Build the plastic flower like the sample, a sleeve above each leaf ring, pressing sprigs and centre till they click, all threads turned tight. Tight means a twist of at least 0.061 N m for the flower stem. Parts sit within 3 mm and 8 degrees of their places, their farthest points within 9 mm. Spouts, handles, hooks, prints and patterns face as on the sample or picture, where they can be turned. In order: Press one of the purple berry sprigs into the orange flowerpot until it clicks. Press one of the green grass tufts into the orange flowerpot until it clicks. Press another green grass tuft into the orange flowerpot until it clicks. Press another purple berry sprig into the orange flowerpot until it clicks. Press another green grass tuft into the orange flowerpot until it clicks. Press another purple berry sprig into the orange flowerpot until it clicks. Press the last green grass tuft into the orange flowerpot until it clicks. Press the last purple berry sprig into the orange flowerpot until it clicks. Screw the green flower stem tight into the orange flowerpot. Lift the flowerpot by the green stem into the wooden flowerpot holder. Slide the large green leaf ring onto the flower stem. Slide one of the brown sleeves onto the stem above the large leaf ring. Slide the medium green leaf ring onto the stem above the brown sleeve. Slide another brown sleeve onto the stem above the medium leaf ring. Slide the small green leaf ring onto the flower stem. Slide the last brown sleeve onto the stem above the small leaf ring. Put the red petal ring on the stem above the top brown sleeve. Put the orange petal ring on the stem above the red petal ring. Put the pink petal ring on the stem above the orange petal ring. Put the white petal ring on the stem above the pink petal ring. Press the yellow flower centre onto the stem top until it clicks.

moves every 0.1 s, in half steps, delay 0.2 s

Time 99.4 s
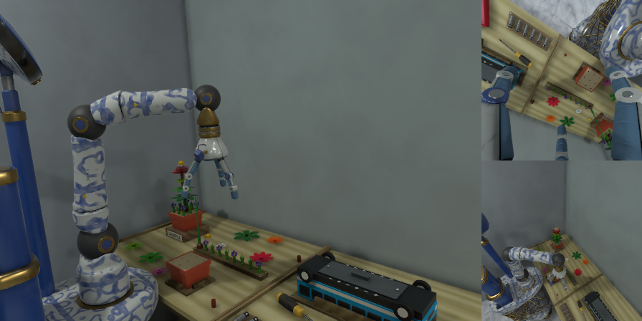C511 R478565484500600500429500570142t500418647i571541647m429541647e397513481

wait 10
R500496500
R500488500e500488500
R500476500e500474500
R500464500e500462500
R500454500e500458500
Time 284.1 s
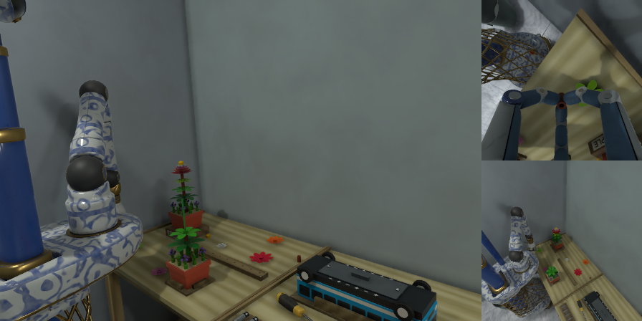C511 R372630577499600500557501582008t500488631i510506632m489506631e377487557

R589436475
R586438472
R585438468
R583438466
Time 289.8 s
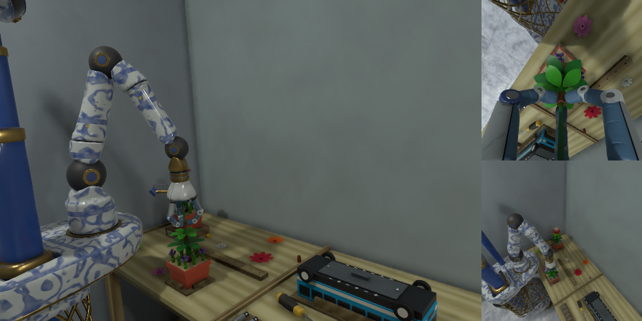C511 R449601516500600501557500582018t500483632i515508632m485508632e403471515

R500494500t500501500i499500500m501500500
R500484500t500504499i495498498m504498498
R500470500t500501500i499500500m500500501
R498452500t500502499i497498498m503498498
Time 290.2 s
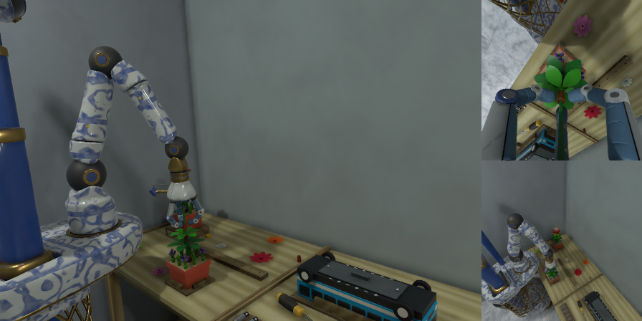C511 R449600516500600501557499582022t500481632i516509632m484509632e401471514

R498436500t500500501i501500501m500500501
R498428500t500501499i498499499m502499499
R500430500t500503499i495497498m505497498
R499438504t500499501i501501501m499500501
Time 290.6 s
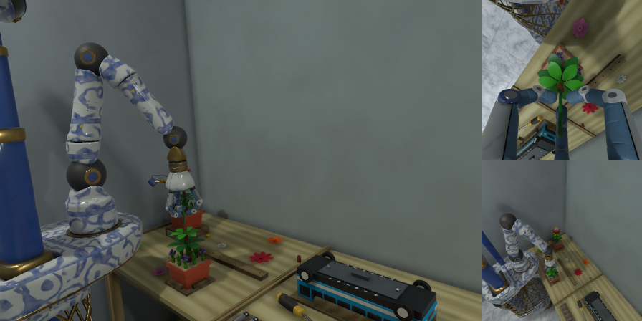C511 R448589516500600501557499582017t500484632i514508631m486508631e390468505

R493456516
R483484538500496502500i503502502
R472510558500494502500
R465526574500494500500
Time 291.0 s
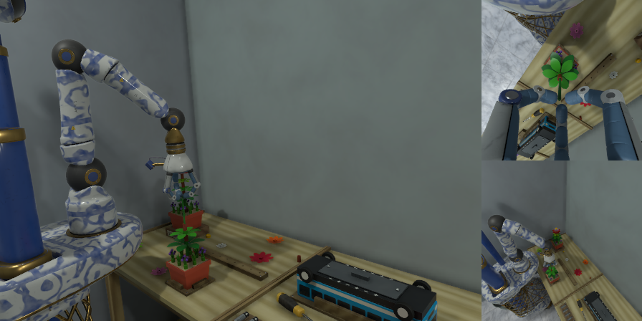C511 R447578518500600500557499582017t500483632i514508632m486508632e383468500

R458536581500494500500
R453542586500494502500
R451548587500494502500
R449550587502492500500
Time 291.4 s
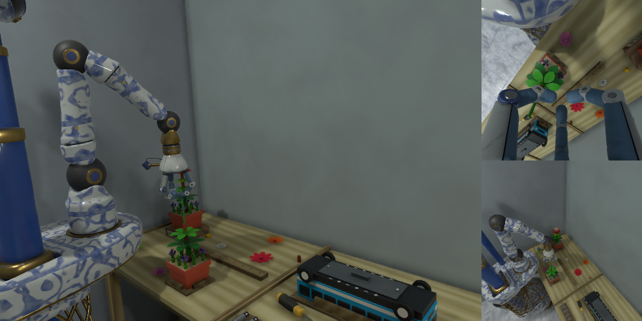C511 R439584533500600499553500585018t500483633i514508632m485508632e386468505

R447552583502492500500
R444552580502494502500
R441554578502494502500
R438556573502492500500
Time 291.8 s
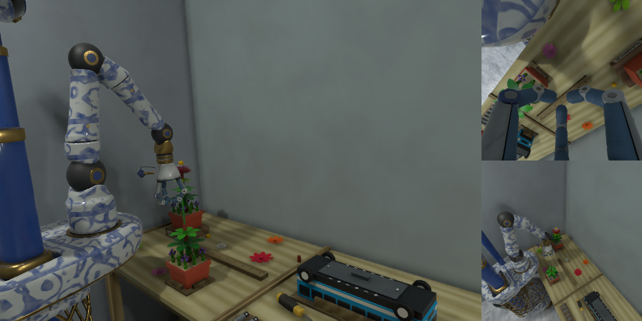C511 R428594551500600499548501588018t500483633i514508632m485508632e392469518

R434558571502492500500
R433558568502494502500
R433558566502494502500
R430558562502494502500
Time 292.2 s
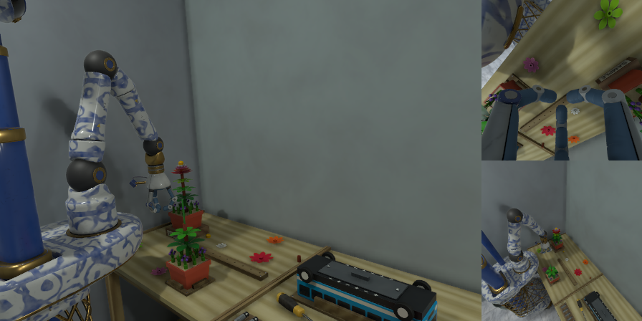C511 R414606567500600499544501590018t500483633i514508632m485508632e394474534

R426558559502494502500
R425560557502492500500
R425564555502492500500
R426564553502494502500
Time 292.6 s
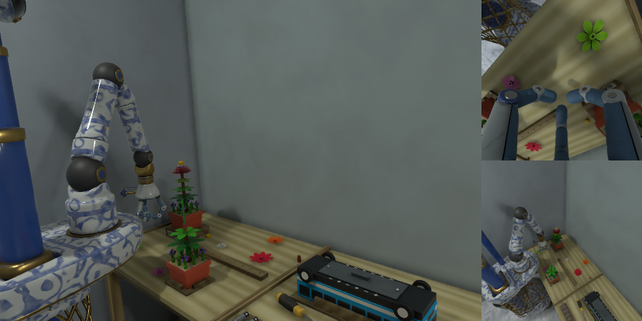C511 R397621581500600499539501592018t500483633i514508632m485508632e389483552

R430562548502494502500
R436560540
R449556532502496500500
R469544520
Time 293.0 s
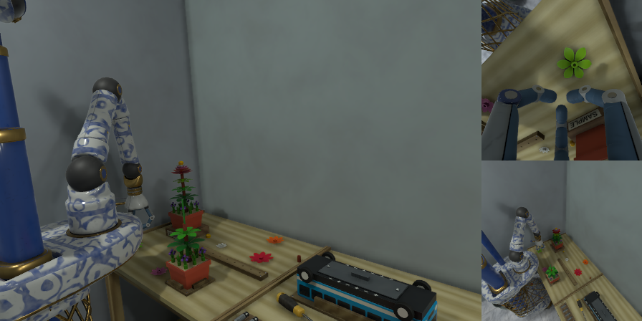C511 R384632590500600499535501594018t500483633i514508632m485508632e380494565

R485530509
R494516503
R498508500
hold
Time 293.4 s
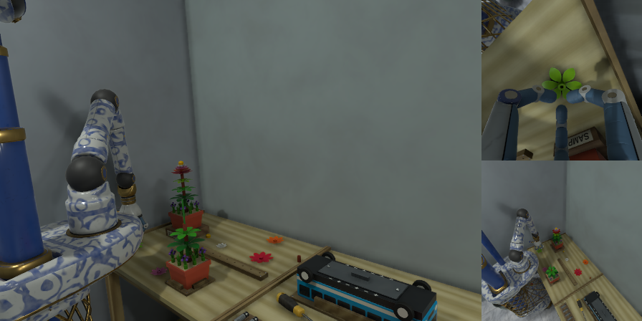C511 R377641593500600499534501594018t500483633i514508632m485508632e377500571

hold
hold
R500512498500498502500
R499526496
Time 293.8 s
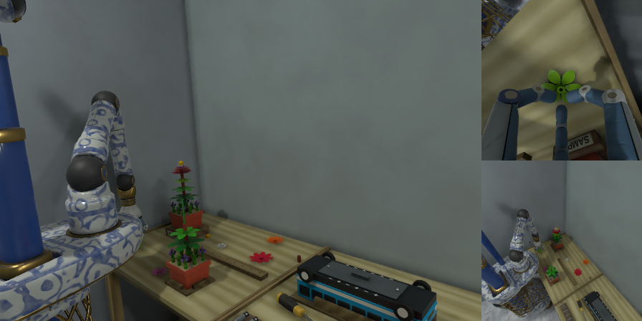C511 R377641593500600500534500594018t500483633i514508632m485508632e377501571

R502534498
R500536498
R500526500
R500514500t500503500i498499500m502499500
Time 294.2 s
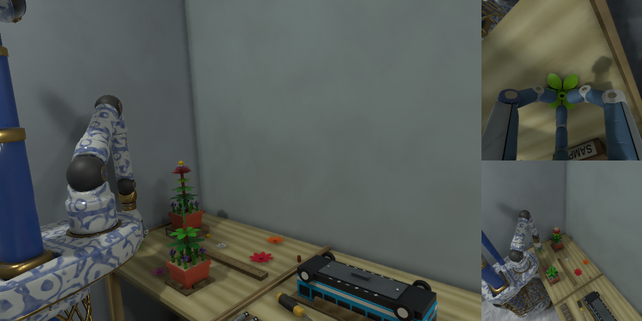C511 R377648593499600499533501594018t500483633i514508632m485508632e379506575

R500508500t500506500i496498500m504498500
R500504500m504498500
Rt500505500i496498500m504498500
Rt500501499i498499499m502499499
